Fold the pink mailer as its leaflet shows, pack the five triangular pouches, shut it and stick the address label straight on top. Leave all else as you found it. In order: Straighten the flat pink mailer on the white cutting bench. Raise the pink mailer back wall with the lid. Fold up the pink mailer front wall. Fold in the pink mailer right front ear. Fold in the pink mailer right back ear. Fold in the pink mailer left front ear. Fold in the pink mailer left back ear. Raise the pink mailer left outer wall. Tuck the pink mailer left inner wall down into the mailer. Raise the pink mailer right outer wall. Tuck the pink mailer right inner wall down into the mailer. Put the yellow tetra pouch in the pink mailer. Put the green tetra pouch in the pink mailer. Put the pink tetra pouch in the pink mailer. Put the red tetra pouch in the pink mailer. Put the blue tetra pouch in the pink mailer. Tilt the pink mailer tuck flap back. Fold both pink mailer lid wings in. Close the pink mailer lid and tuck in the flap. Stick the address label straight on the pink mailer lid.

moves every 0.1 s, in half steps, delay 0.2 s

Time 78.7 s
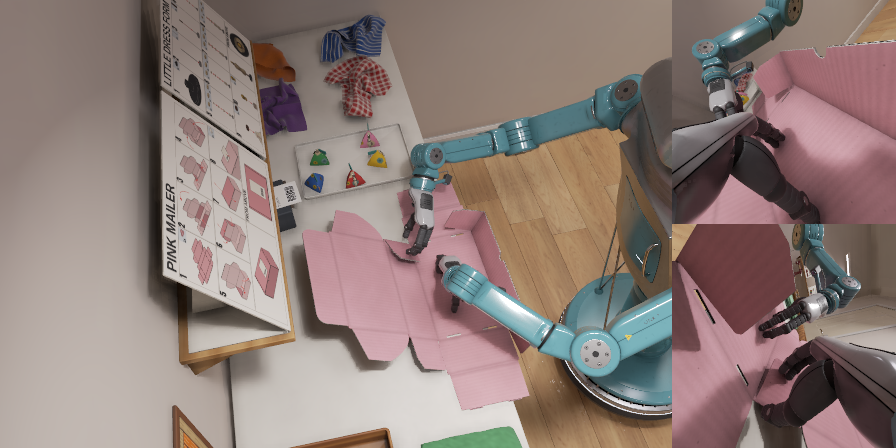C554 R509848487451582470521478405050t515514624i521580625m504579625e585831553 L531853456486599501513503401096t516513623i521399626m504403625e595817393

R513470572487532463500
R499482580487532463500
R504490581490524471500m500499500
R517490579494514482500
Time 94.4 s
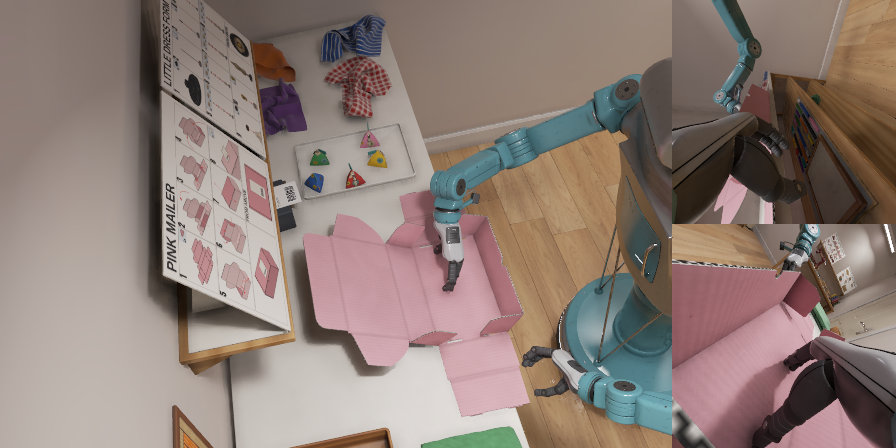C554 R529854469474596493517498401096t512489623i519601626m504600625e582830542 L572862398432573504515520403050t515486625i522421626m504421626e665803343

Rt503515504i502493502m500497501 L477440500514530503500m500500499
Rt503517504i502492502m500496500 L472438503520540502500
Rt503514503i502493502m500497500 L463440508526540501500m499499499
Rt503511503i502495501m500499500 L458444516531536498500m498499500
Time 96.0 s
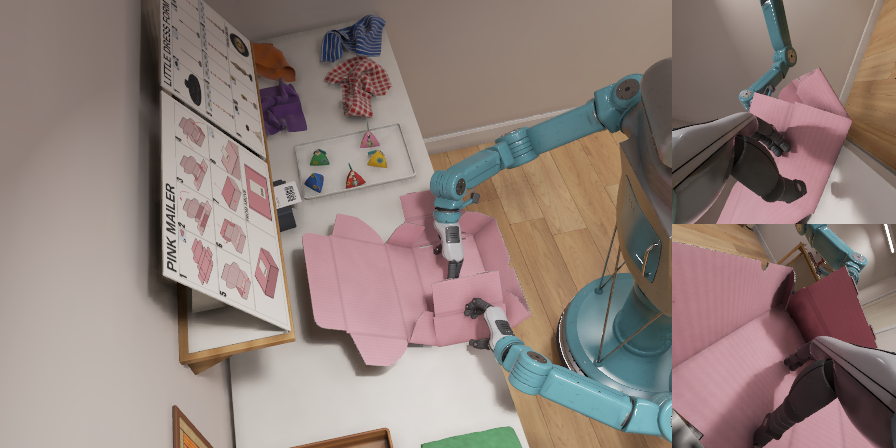C554 R529854469473596493517498401096t512491624i519602625m504601625e582829542 L541840421448580531495534406047t515486625i521427625m504421625e626820358

Rm500501500 L505504481511508507500i499489501
Rt503503501i503499500 L517500455525518515500i500488501
Rt504505502i502498501 L531502439527518519500i500490500m501500500
Rt503507502i502497501m500499500 L540508439521514520500m500501500
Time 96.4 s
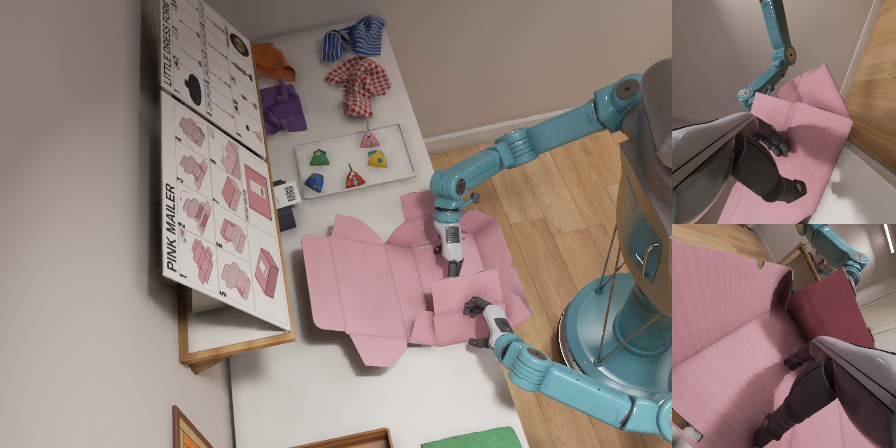C554 R529854469474596493517498401096t512490624i518602625m504601625e582829542 L541840420447578534493535407049t515486625i520424625m504420626e627821358

Rt503506502i502498501 L548516443510508517500i501497500e559506478
Rt503507502i502496501 L554522447504504514500i501500500e566494474
Rt503505502i502497501 L559522455496498509500i501504500e575480469
Rt503505502m500501500 L565520464488490503500i500506500
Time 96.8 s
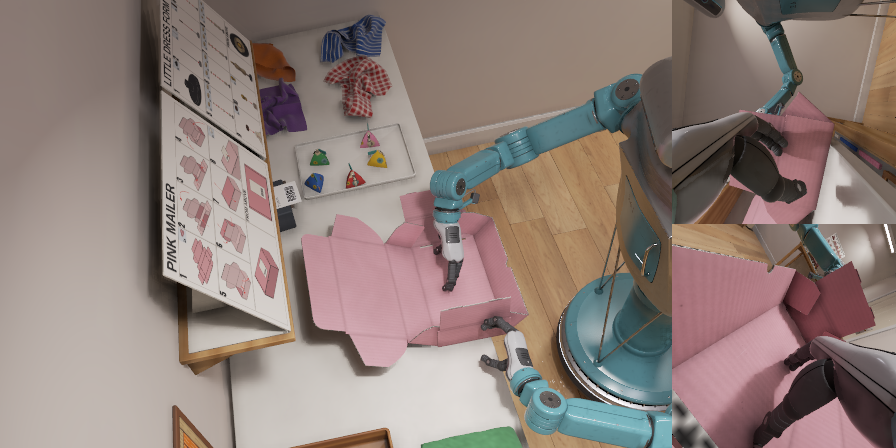C554 R529854469474596493517498401095t512491624i519602625m504601625e582830542 L549840409442564550478547414054t515486625i521414626m504420626e638825355

Rm500501500 L569504482478482494500i500505500
Rt503505502 L574486503472478484500
Rt503507502 L558466526470478481500
Rt503509502i502496501m500499500 L536454541472480480500
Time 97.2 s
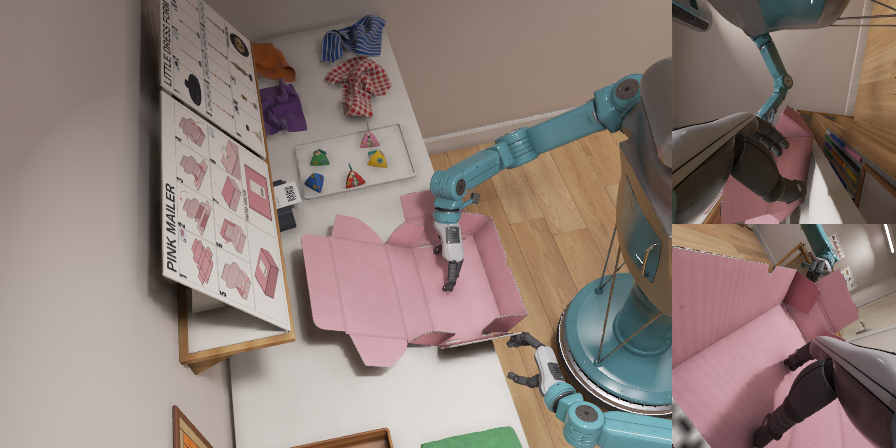C554 R529854469474596493517498401096t512490623i518601626m504601625e582829542 L563843401437567540483539409051t515486625i521419626m504420626e655816347

Rt504507502i503497501 L514444547476482479500
Rt504506502m500499500 L499438549479484480500
Rt503504502i503499500 L480450552482480485500
Rt503504502m500501500 L461470556488472488500
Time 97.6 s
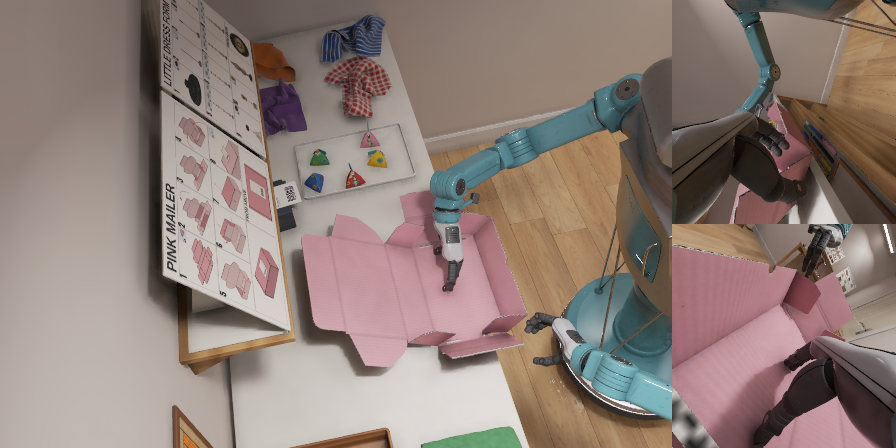C554 R529854469474596493517497401095t512491623i518601625m504601625e583829542 L573834408443581515502519402051t515486625i521420626m504420626e660799342

Rt503504501 L445488561495468491500
Rt504505501m500501500 L436498561497466495500
Rt504509503i502497501m500499501 L449502547498474497500
Rt503508503i502498501 L474502523500486500500
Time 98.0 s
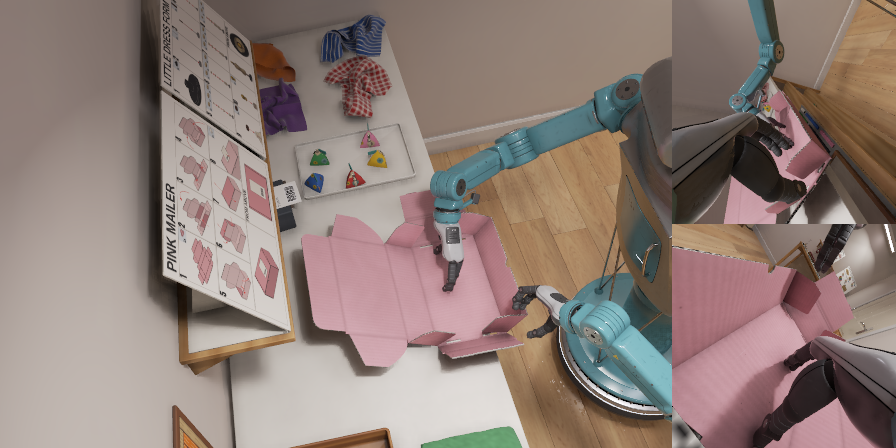C554 R529854469473596493517498401096t512490623i519600626m504601625e582829542 L567827419450586497521509403051t515486625i521420626m504420626e639811348

Rt503506502i502499500
Rt503505502m500500499
Rt503508502i502496501m500498500
Rt503510503 L497508499499502503500t500497500i500504500m500504500
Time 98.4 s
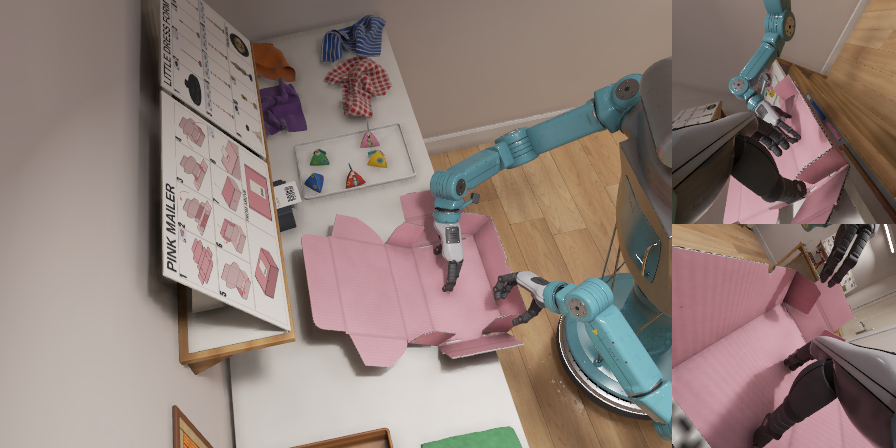C554 R529854469473596493517498401096t512491623i519601626m504602626e582829542 L561826425451587490533508406051t515486625i521420626m504420626e628815354

Rt504509503 L505524501495504519500t500495500i500505500m500506500
Rt504510503 L510540501492504533500i500505500m500506500
Rt503514503i502494501m500497500 L500548500494504525500t500496500i500506500m500506500
Rt503513503m500498500 L485546498499502510500t500496500i500506500m500506500
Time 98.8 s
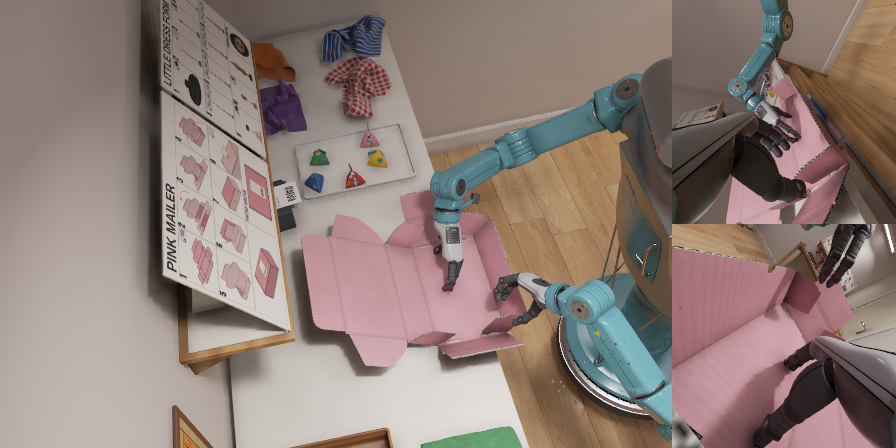C554 R529854469474596493517498401096t512490623i519600626m504600625e582829542 L561828425446583490531508405045t515484625i521423626m504424626e631816353

Rt504512503i502495501 L482532497t500496500i500506500m500506500
Rt504511503i502496501 L489518497t500495500i500506500m500506500
Rt504509503i502498501m500501500 Lt500495500i500506500m500506500
Rt504507502i502499500 L496504500t500495500i500506500m500506500
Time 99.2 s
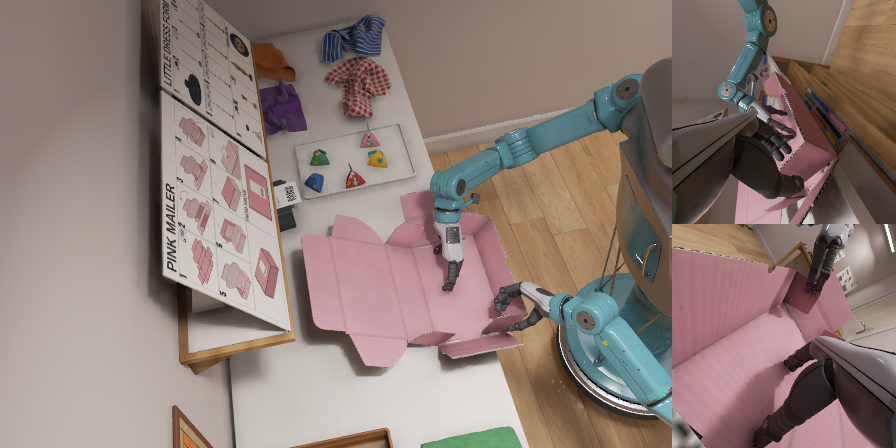C554 R529854469473596493517498401095t511490623i519600626m504599625e582829542 L560836424436576489529510405033t515479625i521430626m504431626e638820352

Lt500495500i500506500m500506500
Rt504505502m500501500 Lt500494500i500506500m500506500
Rt504504501i502499500m500502500 Lt500494500i500506500m500506500
Rt504504501i503500500 Lt500494500i500507500m500506500
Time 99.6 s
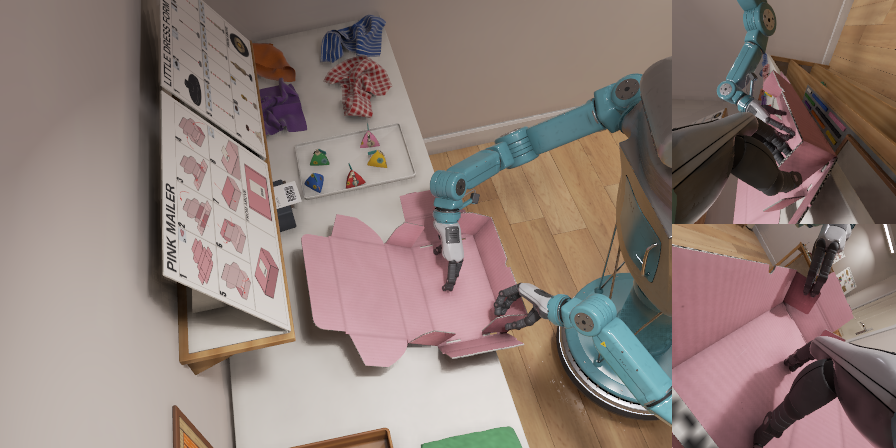C554 R529854469474596493517498401094t512491623i519601626m504599625e582829542 L559837425436576489529510405020t515473625i521438626m504439626e638820352

Rt504504501 Lt500494499i500507499m500507499
Rt504504502 Lt500494499i500506499
Ri502501500 Lt500495500
Rt504503502 L496504500499502498500t500498499
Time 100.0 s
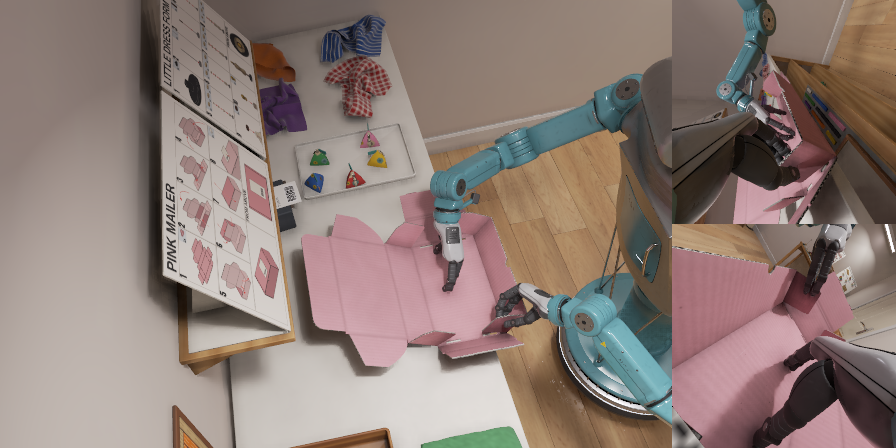C554 R529854469473596494517498401096t512489623i519600626m504601625e582829542 L559837424436576489529510405005t515466625i521446626m504446626e638820352

L491504501498504492500t501493497i499504498m501503498
L485504502498508485500t501489496i499506497m501505498
Rt504506502i502497501m500499500 L476504503496514474500t501488496i499506497
L469506502497518464500m500505498
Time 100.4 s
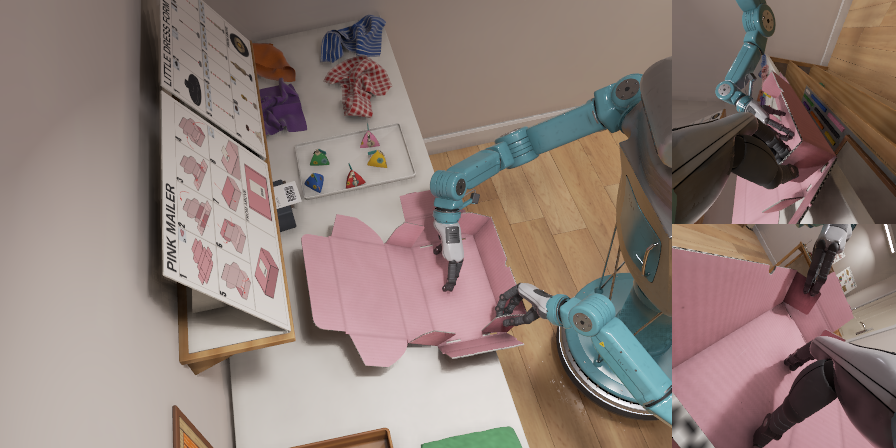C554 R529854469473596493517498401096t512491624i518602625m504601625e582829542 L559837425438578489528509404000t515464624i521450625m504448625e636820353

Rt504505502 L466508502501516460500
Rt504504502i503498501 L467508499504510460500
Rm500501500 L468510498505504462500
Rt504503501i503499500 L470512497506500466500
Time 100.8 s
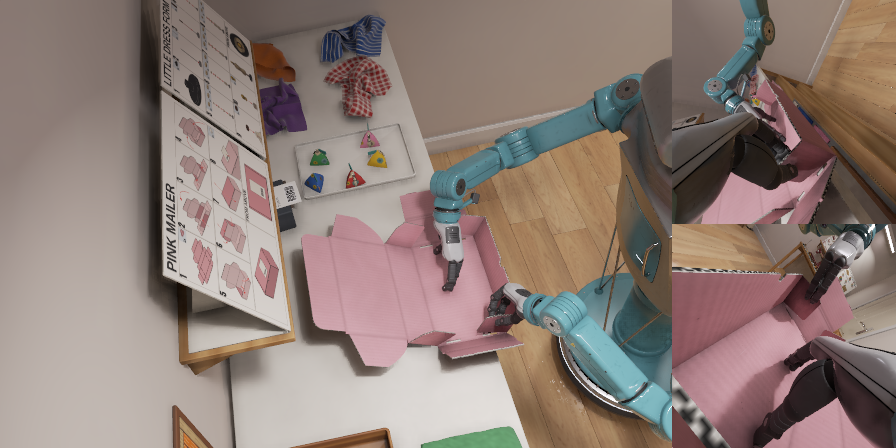C554 R529854469473596493517498401095t512491624i518602625m504600625e582829542 L555838425456590494518502402000t515463624i520450624m504449625e625818357

Rt504506502i502498501 L476512496504498472500
Rt504505502 L482510497504500479500
L488506500503500489500
Rt504504501i502499500
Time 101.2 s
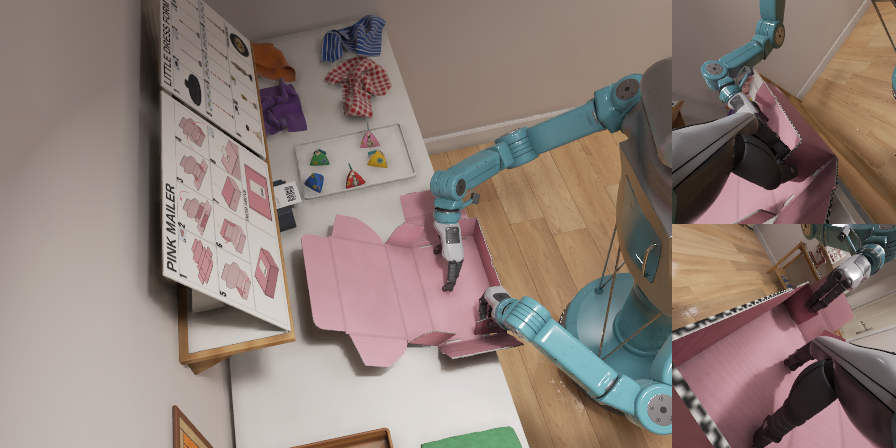C554 R529854469473596494517498401096t512490623i519601625m504601625e582829542 L550840425480598498517501401000t515463624i520450624m504449625e615816364

Rt504508502i502496501m500499500
hold
Rt504507502m500496500
R499516503t504518504i502488503m500493501
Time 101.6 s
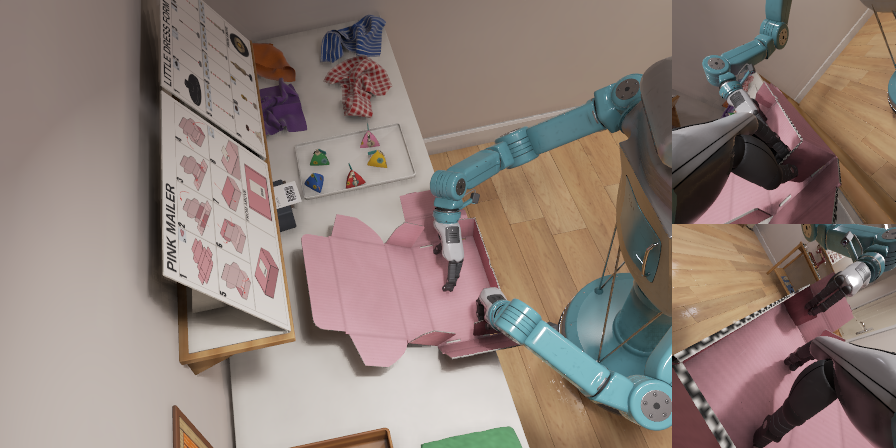C554 R529854469473596493517498401096t512490623i519602625m504601625e582829542 L549841425485599499516502401000t515463624i520450624m504449625e614816365

R500488500500500500500t504533503i502478503m500489500
R500460512497500499500t505548500i501468502m500485499
R497440537495498496500t504538496i500475499m500488499 L500500500
R491440563496498493500t503529490i500475494m500483498
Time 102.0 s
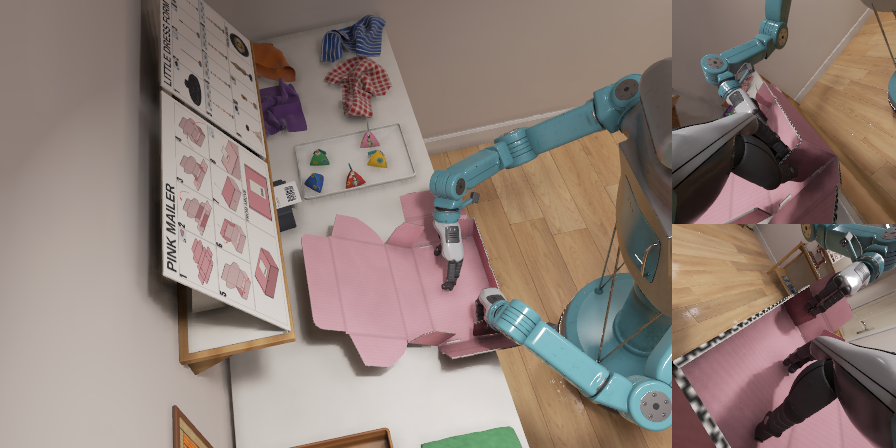C554 R529853469474596494517499401075t513503626i520594627m504594626e582829542 L549841425485599499517502401000t515463624i520451624m504449625e614816365

R487458575495498491500t499490499i501497498m500486500
R490480550t498481502i501505500m500491501
R495496519
hold
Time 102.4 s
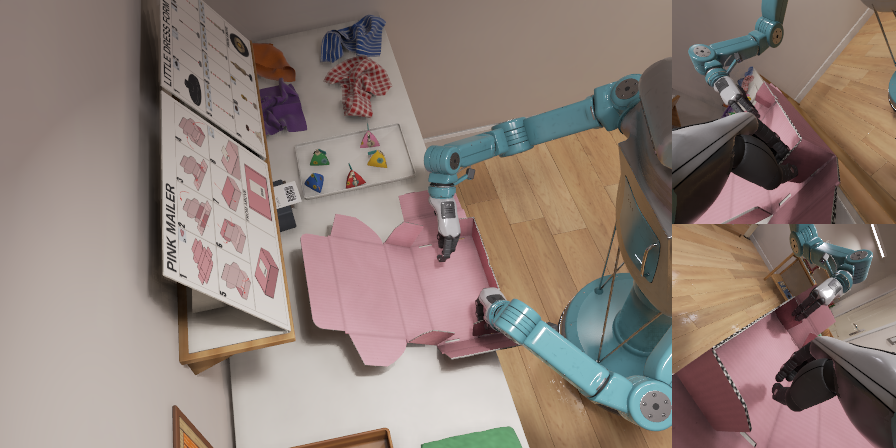C554 R528842480478597490518494402012t517542621i520562624m504574624e581825549 L549841425485599499517502401000t515463624i520450624m504449625e614816365

hold
R498498508 L500500500
R496496521498500497500
R483498543496500493500
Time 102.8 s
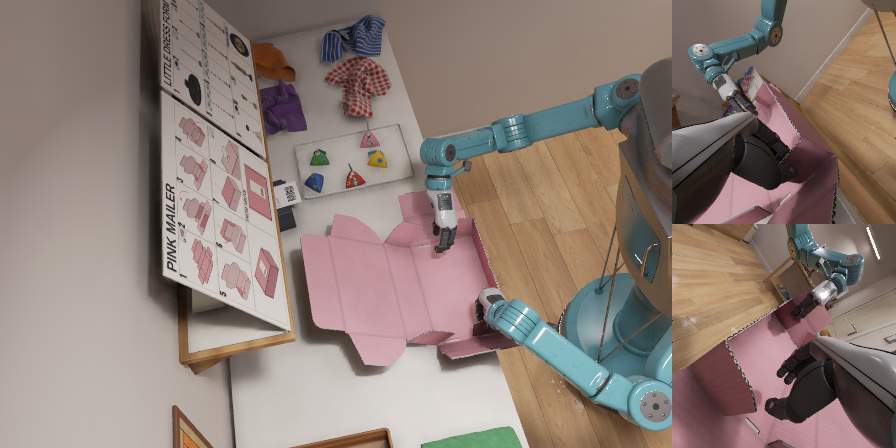C554 R527841483478597490518494402034t515522624i521571626m504571626e581824550 L549841425485599499517502401000t515463624i520450624m504449625e614816365

R471502557494498490500
R454504539493498488500
R442506512494498490500
R445508491495498491500
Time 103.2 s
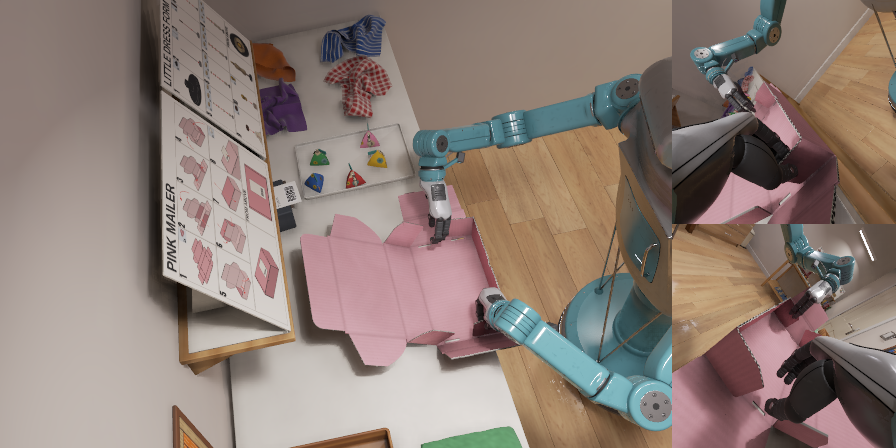C554 R524840491483598487518490402034t515522624i521571626m504571626e580822553 L549841425485599499517502401000t515463624i520450624m504449625e614816365

R458508488496500493500
R476504491498500497500
R491502496
hold
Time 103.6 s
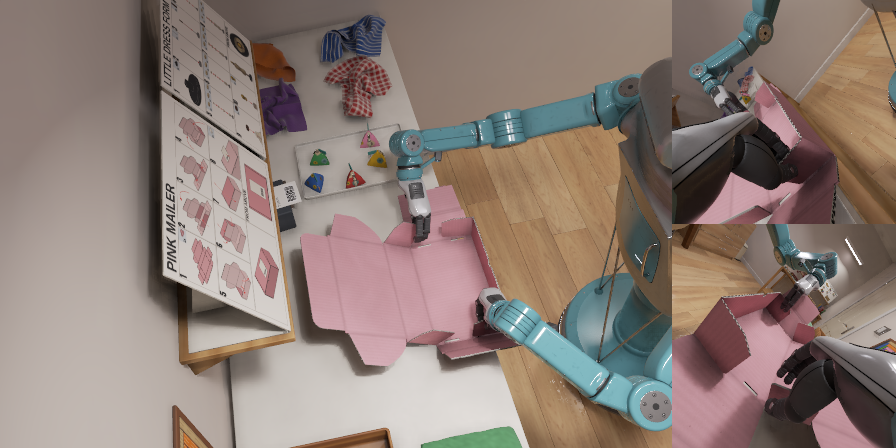C554 R514842491490598482518484403034t515522624i521571626m504571626e575814545 L549841425485599499517501401000t515463624i520450624m504449625e614816365

hold
hold
hold
R503500501
R504498500
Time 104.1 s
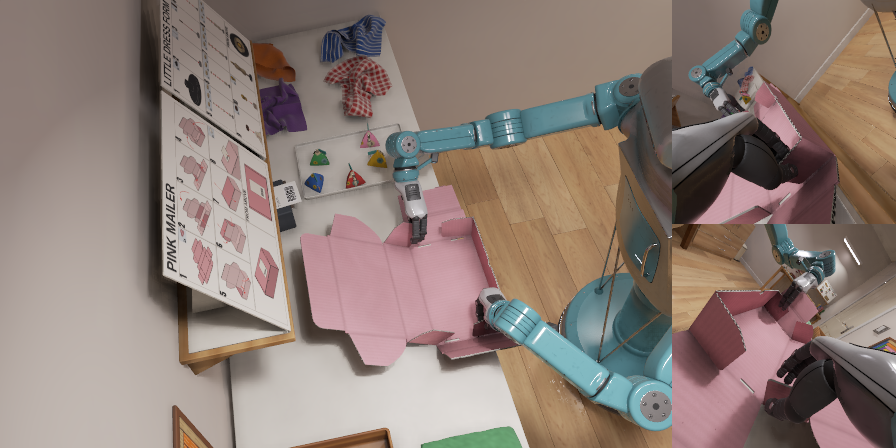C554 R513842491491598482518484403034t515522624i521571626m504571626e575812543 L549841425485599499517502401000t515463624i520450624m504449625e614816365

hold
hold
hold
R497502502t500505500i500494500m500494500
R493502504498498501500 Lt502489496i500505498m501505497
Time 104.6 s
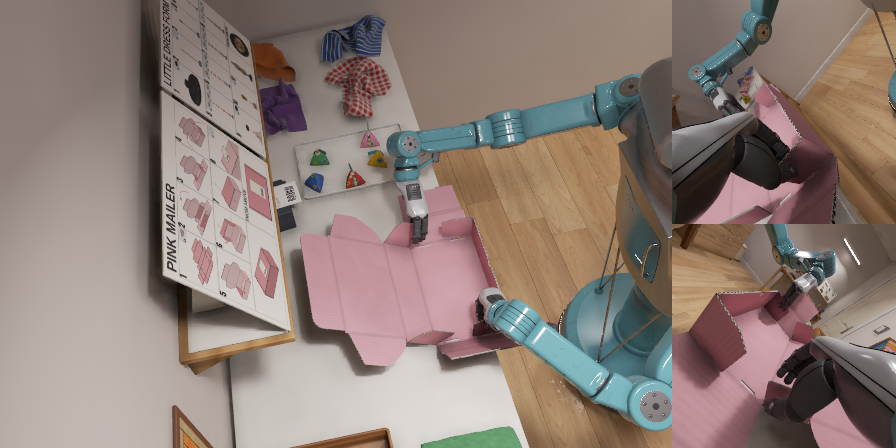C554 R513842491490598482518484403034t515522624i521571626m504571626e575813544 L549841425485599499517502401000t515463624i520450624m504449625e614816365

R494502501t500505500i500494500m500494500
Rt500504500i500494500m500494500
Rt500504500i500494500m500494500
Rt500504500i500494500m500494500
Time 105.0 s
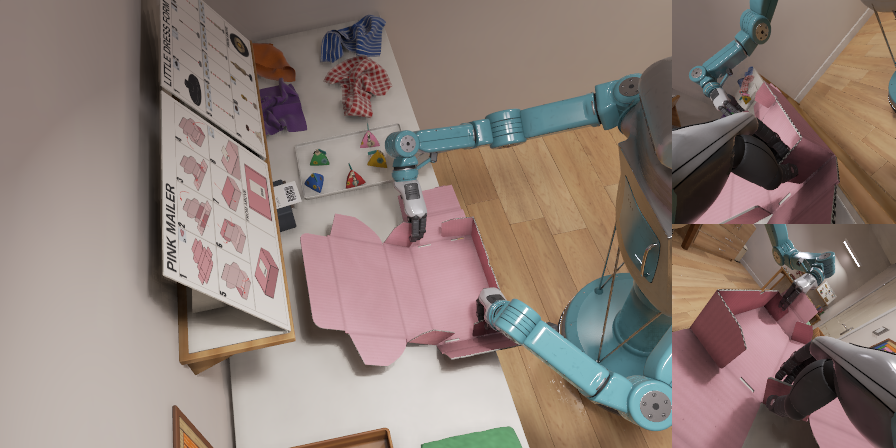C554 R512842491490598481519483403023t515527624i521565626m504565626e574812543 L549841425485599499517502401000t515463624i521450624m505449625e614816365

Rt500504500i500494500m500494500
Rt500504500i500494500m500494500
Rt500504500i500493499m500494499
Rt500505500i500494499m500494499
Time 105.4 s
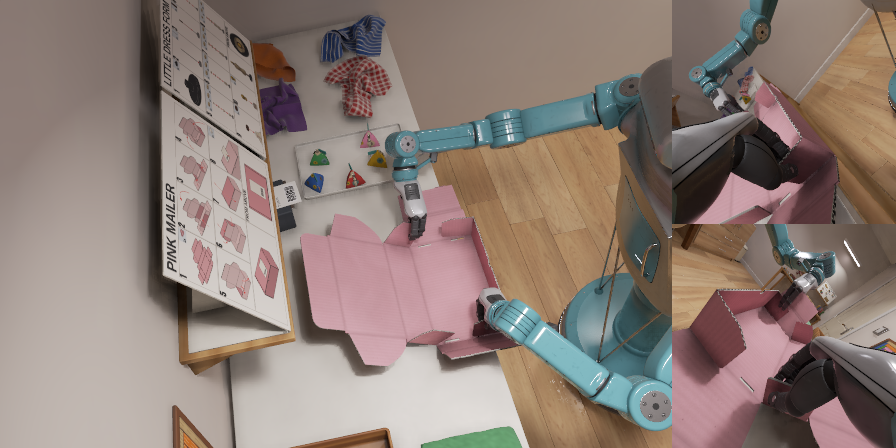C554 R512842491490598481519483403010t515532624i521558626m504557626e574812543 L549841425485599499517502401000t516463623i521450624m505449625e614816365

R503502501500500504500t500505500m500496500
R505504501502502511500t500501500i500499500m501500500
R512506500503506521500t500505498i500498499m500499499
R520508498502508531500t501509497i500495498m500497498
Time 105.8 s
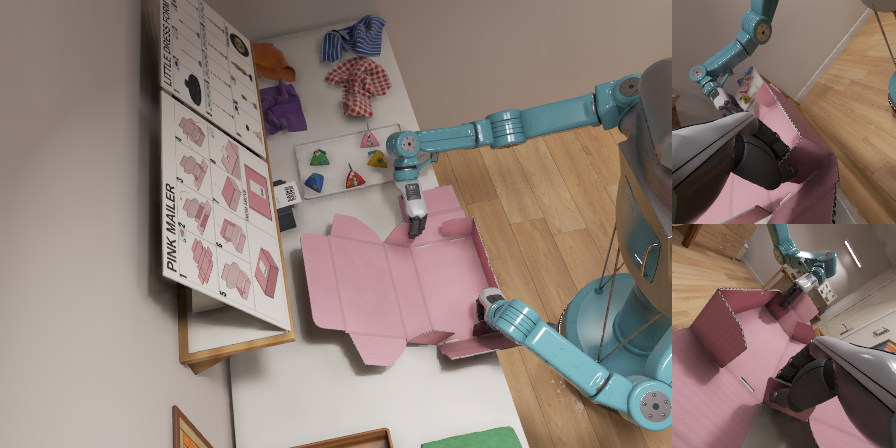C554 R513842491488598481520484403001t515536625i521551625m504552626e575813544 L549841425485599499517502401000t516463623i521450624m505449625e614816365

R526510496502510538500t502512496i499493497m500495498
R527512495502512543500m501495497
R529514494502512546500t502512496i499493497m501494497
R529516494501512544500
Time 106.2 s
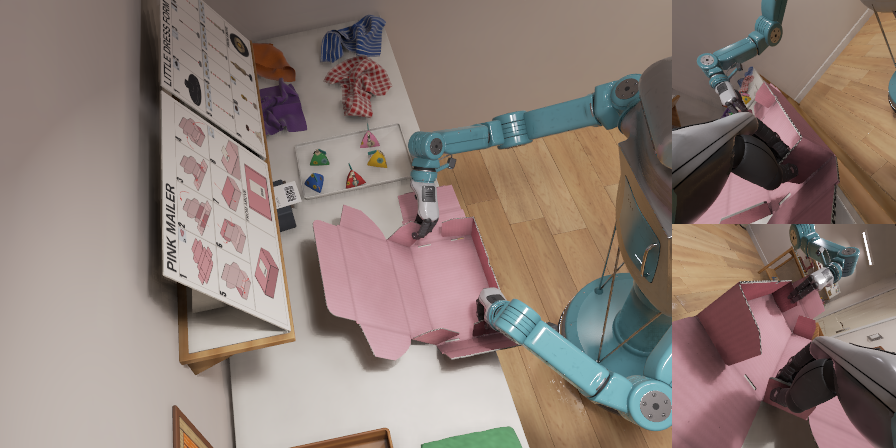C554 R516843491464592486516491402000t515537624i521550625m504552625e581824553 L549841425485599499517502401000t516463623i521450624m505449625e614816365

R523516496500508531500m500495498
R518514499499504514500
R514514501
R513514502
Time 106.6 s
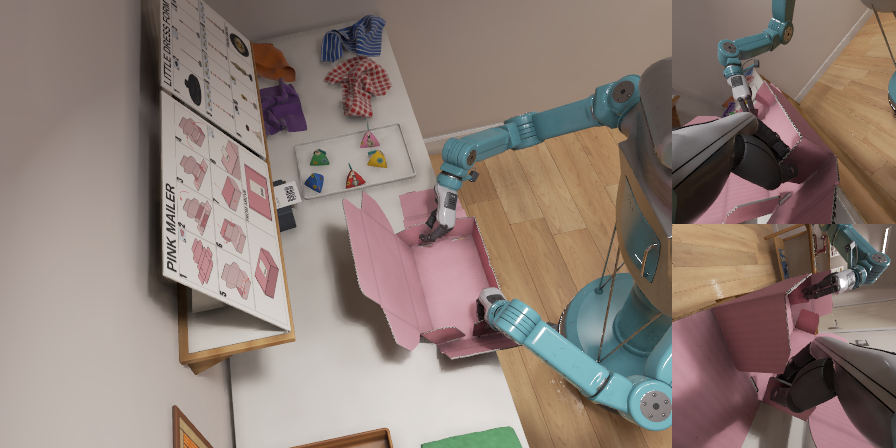C554 R520846490440579490510496401000t515537624i521550625m504552625e591835561 L549841425485599499517502401000t516463623i521450624m505449625e614816365

R510514501
R507512500
R505512501
hold
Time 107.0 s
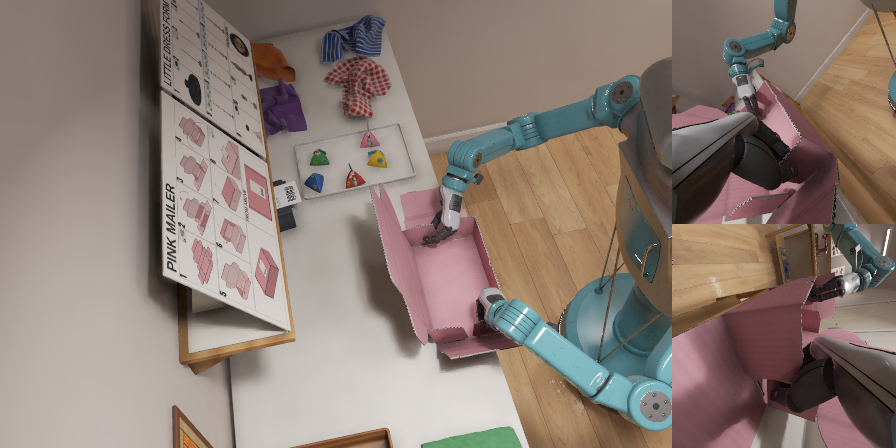C554 R523848490439579490510496401000t515537624i521550625m504551625e594837563 L549841425485599499517502401000t516463623i521450624m505449625e614816365

R503506501
hold
R500502500
hold
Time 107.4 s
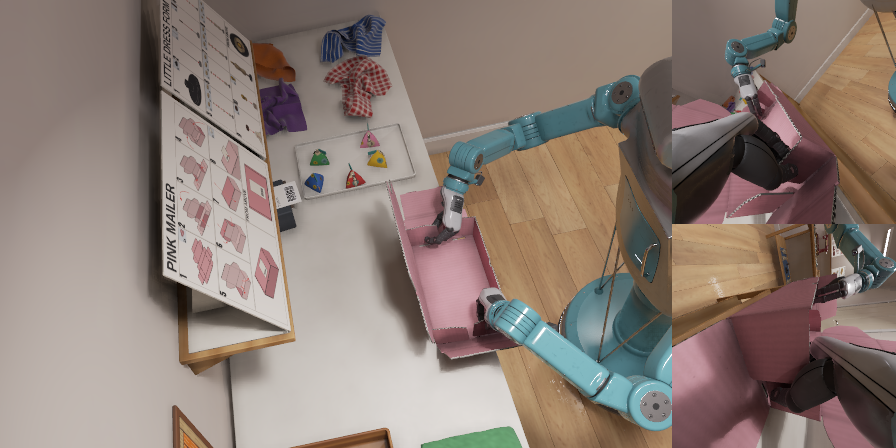C554 R524850490439579490510496401000t514537624i521550625m504551625e595838564 L549841425485599499517502401000t516463623i521450624m505449625e614816365

hold
R500506500500500507500
R503510501498500515500
R505514501497500518500
R504512502498500515500
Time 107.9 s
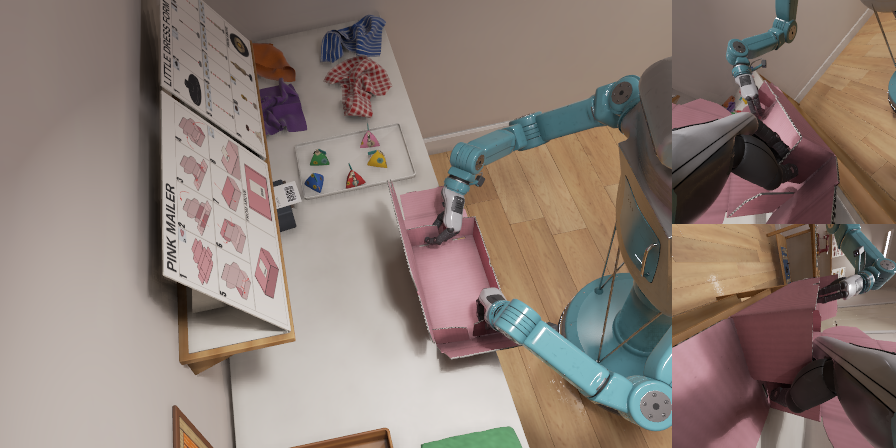C554 R524850490436576490511496401000t514537624i521550625m504551625e596838564 L549841425485599499517502401000t516463623i521450624m505449625e614816365

R504508502499500510500
R501506502
hold
Rt504512496
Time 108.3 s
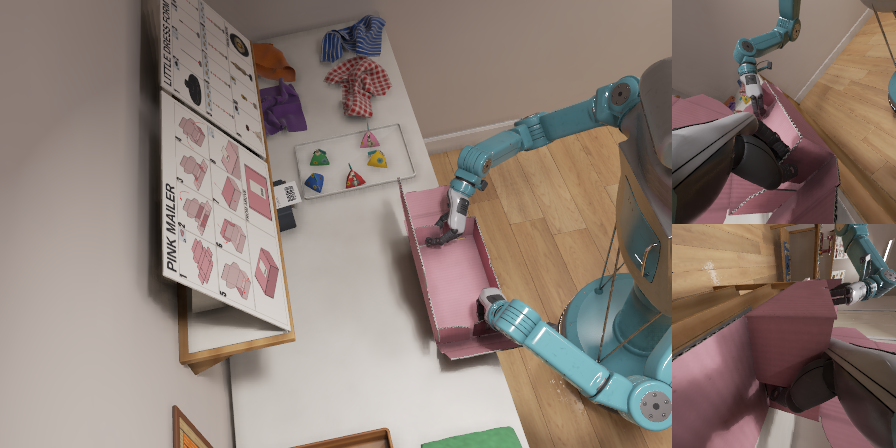C554 R524851490429570489511495401000t514537624i521550625m504551625e600841566 L549841425485599499517502401000t516463623i521450624m505449625e614816365

hold
R500508500500500500500 Lt501494498i500502499m500502499
R503510501501500497500 Lt501500500i500501500m500501500
R503510501501500495500 Lt500501500i500499500m500499500
R503510501501500495500 L500498500t500501500i500498500m500498500
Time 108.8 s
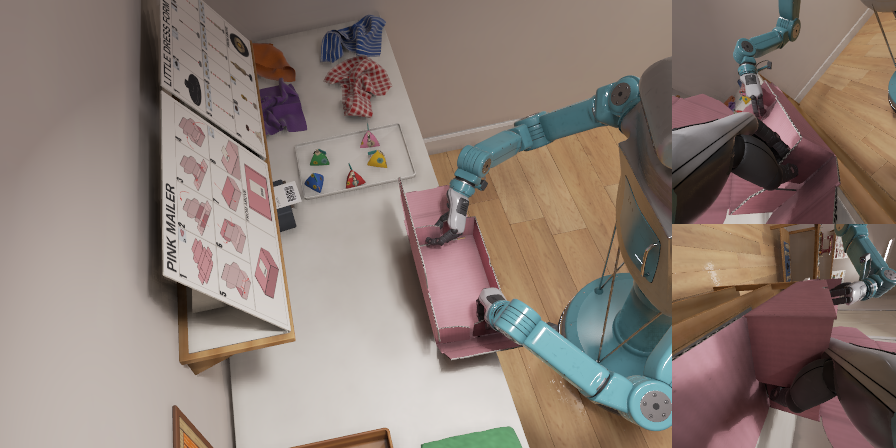C554 R524851490430571489511495401000t515537624i521550625m504551625e600841566 L549841425485599499517502401000t516464624i521450624m505449625e614816365

L500486500t500502500i500497500m500497500
R503508501 L500466500t500502500i500497500m500497500
L512448497500500504500t500509500i500489500m500488500
L536440490503502512500t500514500i500483501m500485500
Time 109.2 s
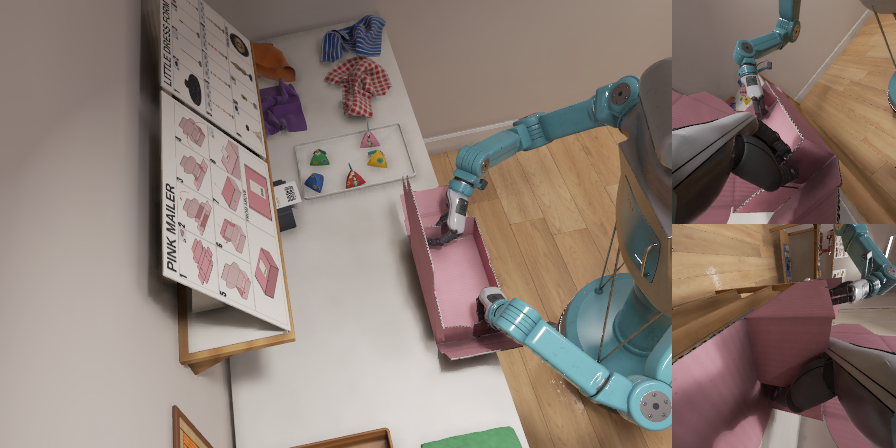C554 R525852490432573490511496401000t515537624i521550625m504551625e599840566 L549839425485599499517501401004t515466624i521447624m505447625e613816365

R503506501500500500500 L563450476505504525500t500518500i500479501m500481500
L585470463507508540500t500515500i500483500m500484500
L589498449513512548500t500508500i500490500
L576522440519516547500t500502500e684452425
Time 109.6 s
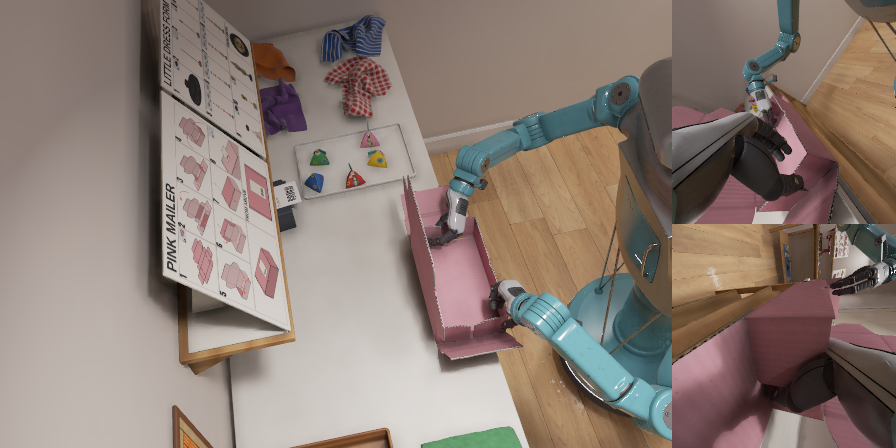C554 R525852490433573490511496401000t515537624i521550625m504551625e599840566 L558828421471596502514506401039t515482624i521428625m505428625e619813359

L554536438521518539500e658418448
L530540440520516530500m499499500
R500508500 L516544441519514524500
L505556446521514523500
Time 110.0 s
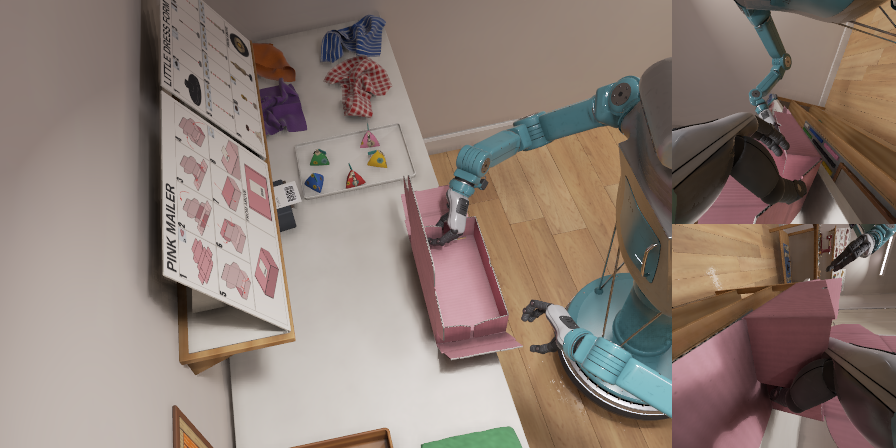C554 R525852490433573490511496401000t515537624i521550625m504551625e599840566 L572832410445581519499522402050t515486624i521421625m505421625e654804343

L488574453523520526500e504568511
L468576466520520525500e483626526
L451552480512512516500
L442520497507508508500
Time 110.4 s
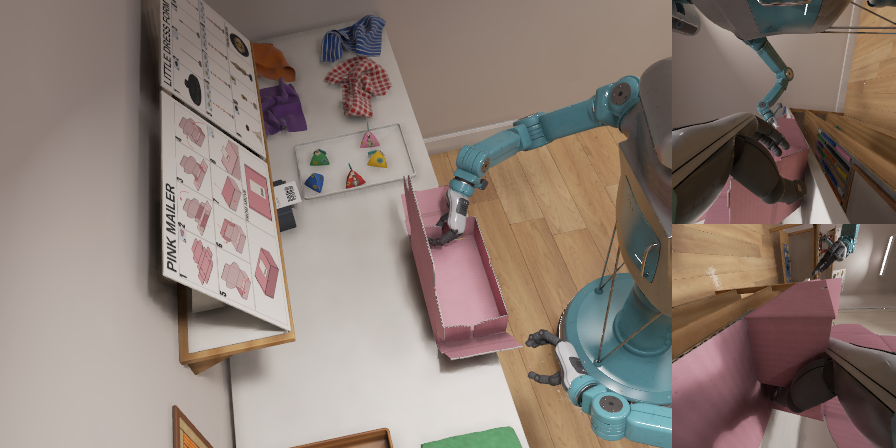C554 R525852490433573490511496401000t515537624i521550625m504551625e599840566 L570844400435566538482536408050t515486624i521421625m504421625e662802343

L442498509508508502500
L447482517510510497500
L453470526512512493500
L454462532513510490500
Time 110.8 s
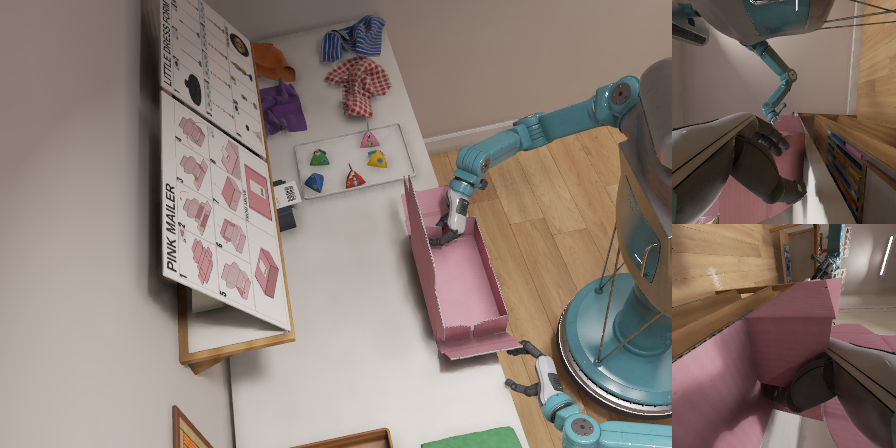C554 R525852490433573490511496401000t515537624i521550625m504551625e599840566 L559847400435559548474541413050t515486624i521421625m504421625e652821349

L454460532509508488500
L462468525506504490500
L479482515
hold
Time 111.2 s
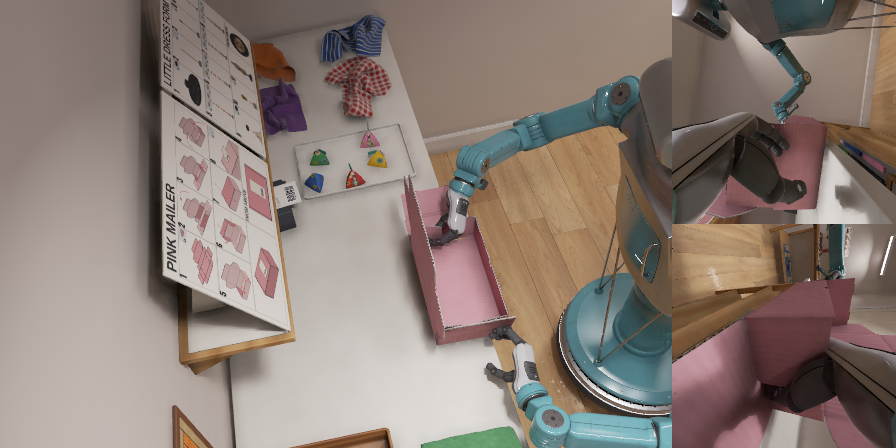C554 R525852490433573490511496401000t515537624i521550625m504551625e599840566 L550840406443559557471550418050t515486624i521421625m504421625e638825355

Rt504512496i500494498m500495497 L500500500
Lm501500501
hold
hold
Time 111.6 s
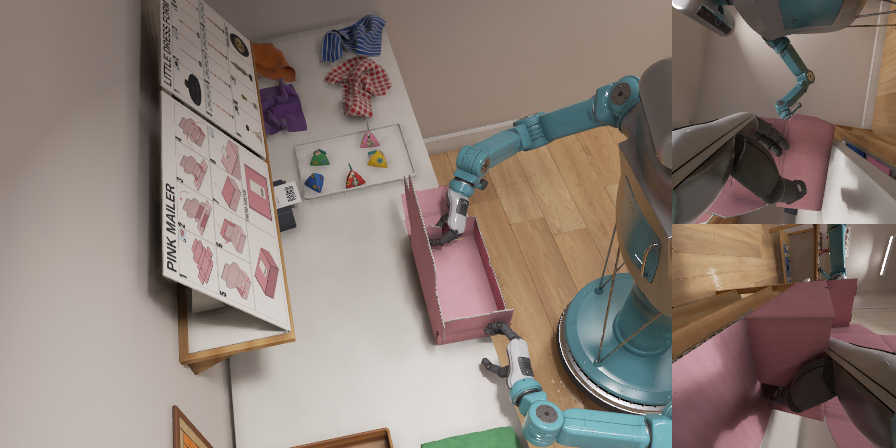C554 R525852490433573490511496401000t515537624i521550625m504551625e599840566 L548838408444560557472551419050t515486624i521421625m504421625e635825356

L500500500
Lm499500499
hold
L500500500
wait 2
L478484511498498492500
L458468520494496485500
L452458524491492485500e450468506
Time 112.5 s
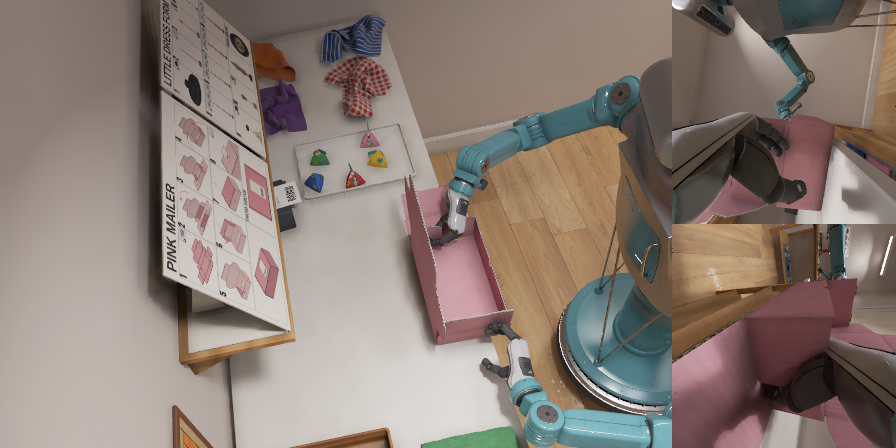C554 R525852490433573490511496401000t515537624i521550625m504551624e599840566 L548838408444560557472551419050t515486624i521421625m504421625e635825356

L455456518489490486500m501499501e456464505
L458452511487490487500e456460508
L461450512488492488500e457460510
L470460525488492491500
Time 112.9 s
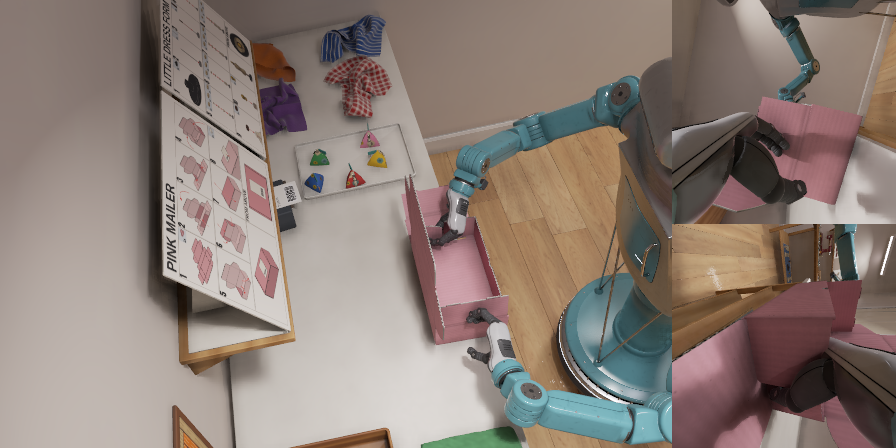C554 R525852490433573490511496401000t515537624i521550625m504551624e599840566 L539829412448570549482548414050t515486624i521421625m504421625e626819357

R500506500 L481476539489492493500
L490492546487492494500
L494506548486492492500
L497520546480490491500i500496500
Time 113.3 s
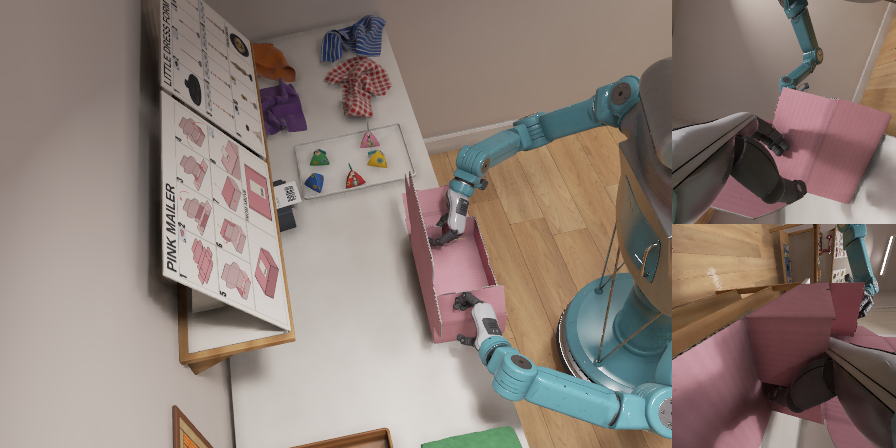C554 R525852490433573490511496401000t516537624i521550625m504551624e599840566 L533823417451577540490540409049t515486624i521423625m505421626e618812360

Rt504512496i499493497m500497499 L499532540474486488500i500494501
L500542528468484486500i500494501
L500548516467482487500
L502552508468484489500i501497500
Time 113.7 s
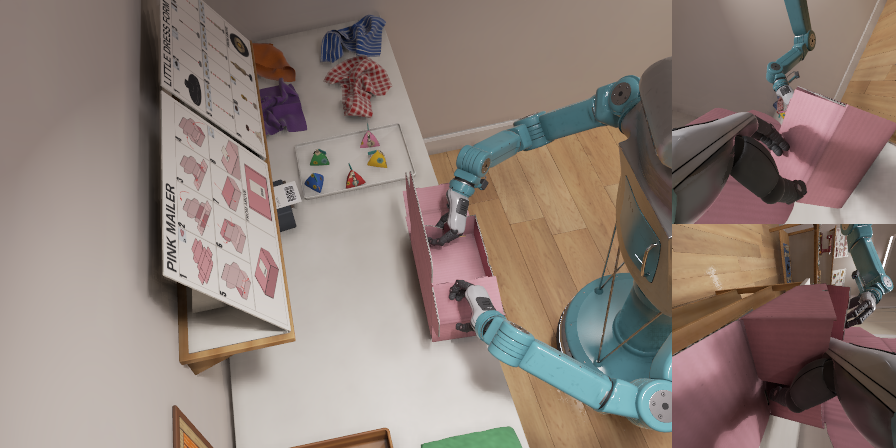C554 R525852490433573490511496401000t516537624i521551625m504550624e599840566 L533828425454586522501525403050t515486624i521422625m505420626e614809361

L503552501472488491500
L503552493481492492500i501500500
L503552489491496496500e503506498
L502554485i500502500
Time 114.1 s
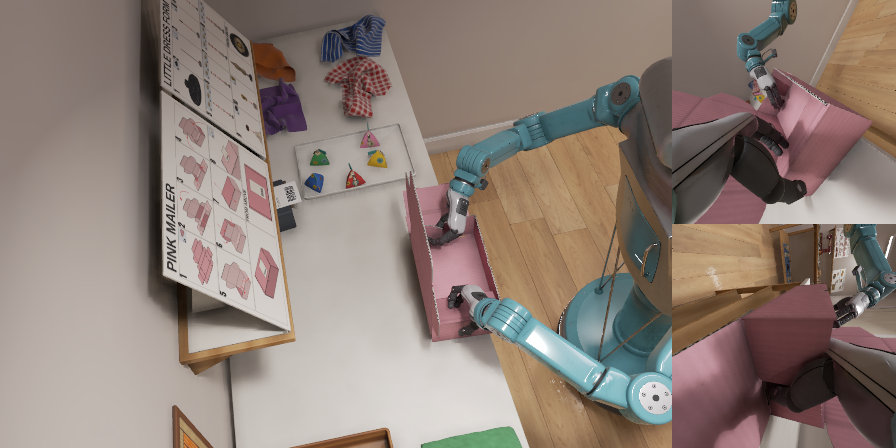C554 R525852490433573490511496401000t516537624i521551625m504550624e599840566 L534838426459591498513503401052t515486624i521417626m505420626e611807363

L502548480i500503500
L501532486i500504499m499501499
hold
Rt502512497i499492497 Li500504500
